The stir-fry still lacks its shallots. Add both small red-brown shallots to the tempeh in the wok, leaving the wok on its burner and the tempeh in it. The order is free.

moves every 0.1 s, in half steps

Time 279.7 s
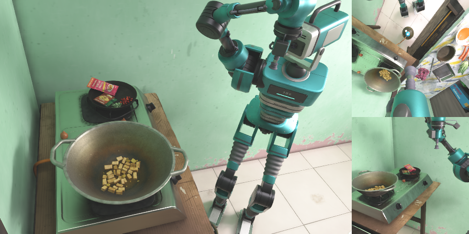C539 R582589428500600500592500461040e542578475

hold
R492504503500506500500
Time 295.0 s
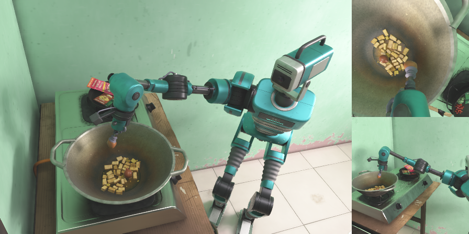C539 R472657408479597484414489550000e517642468

R533564464503498490500
R521554475503498493500
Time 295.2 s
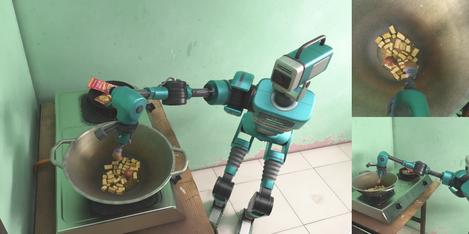C539 R476665403482597486413492549000e517646466

R512540486501498494500
R504528495
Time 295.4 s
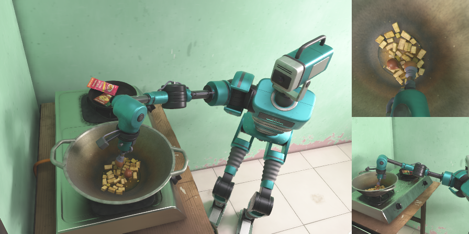C539 R478669401484598486413493548000e517648466

R500514500
hold
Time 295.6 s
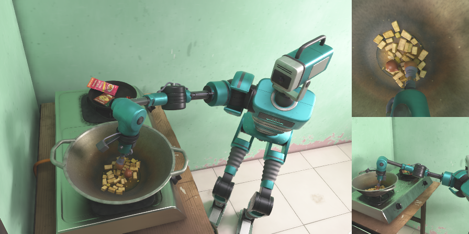C539 R478671401485598486413493548000e517650466

hold
R500500500500500500530
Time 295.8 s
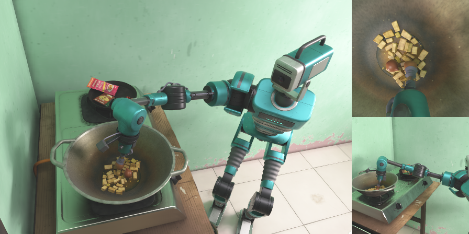C539 R478671401485598486413493548000e517650466

hold
hold
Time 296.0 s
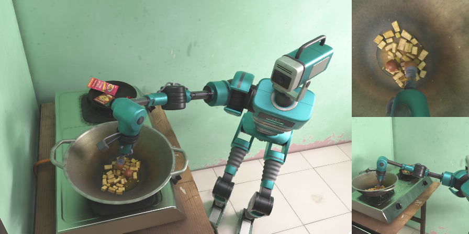C539 R478671401484598486413493548040e517650466

hold
hold
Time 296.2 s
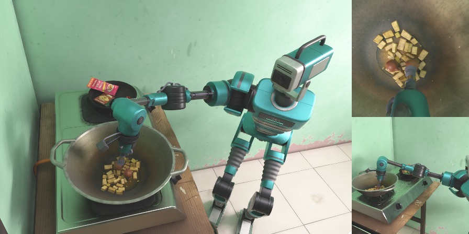C539 R478671401485598486413493548040e517650466

hold
R500494500
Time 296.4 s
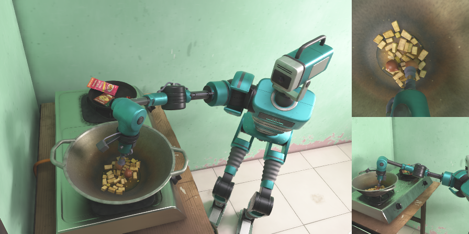C539 R478671401485598486413493548040e517650466

R500486500
R502474503
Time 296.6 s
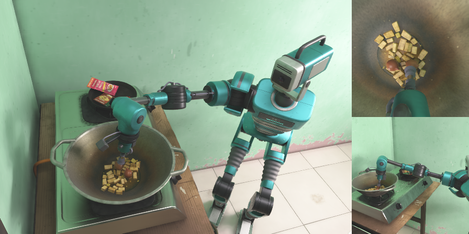C539 R478670401485598486413493548040e517649465

R506458505
R509442509
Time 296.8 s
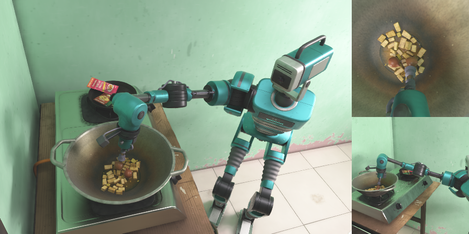C539 R478665402485598485413493548040e518646465

R515428514
R521418519
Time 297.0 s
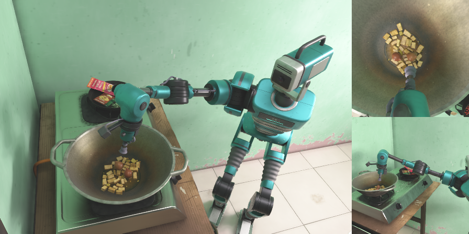C539 R480657403485598485413493548040e519642465

R525414524
R526418526
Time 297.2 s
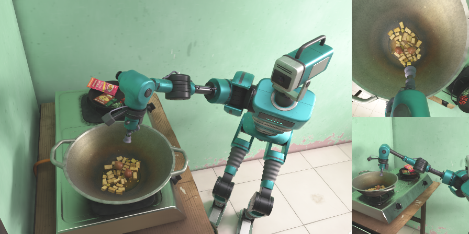C539 R483648406485598485413493548040e520637466

R525428524
R521444519
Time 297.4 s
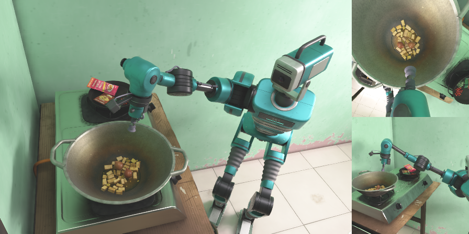C539 R486639409485598485413493548040e521633467

R515462514
R509480509
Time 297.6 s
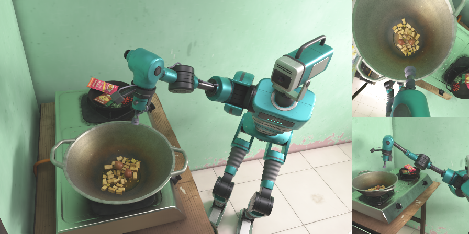C539 R487635410485598485413493548040e522630468

R502492503
hold
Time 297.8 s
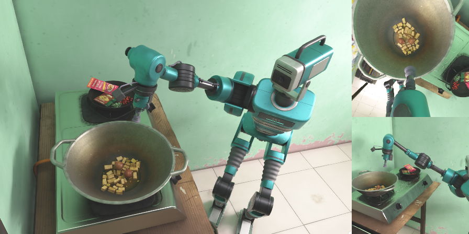C539 R488634411485598486413493548040e522629468

hold
hold
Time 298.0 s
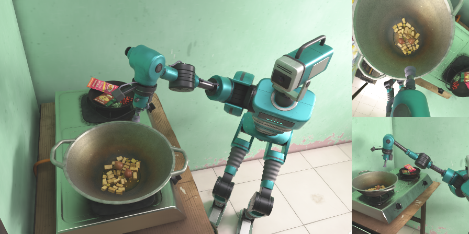C539 R488634411485598486413493548040e522629468

hold
hold
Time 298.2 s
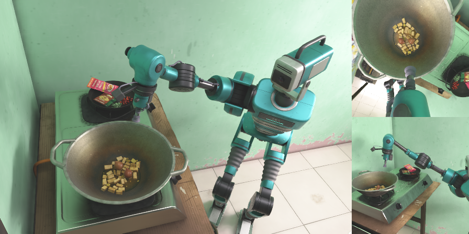C539 R488634411485598486413493548040e522629468

hold
hold
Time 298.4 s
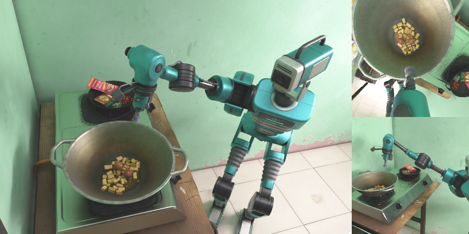C539 R488634411485598486413493548040e522629468

hold
hold
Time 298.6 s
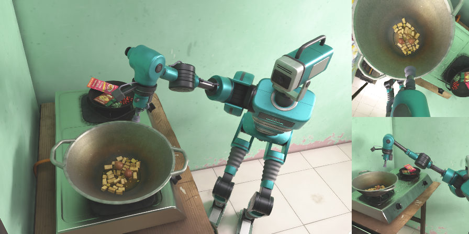C539 R488634411485598486413493548040e522629468

done
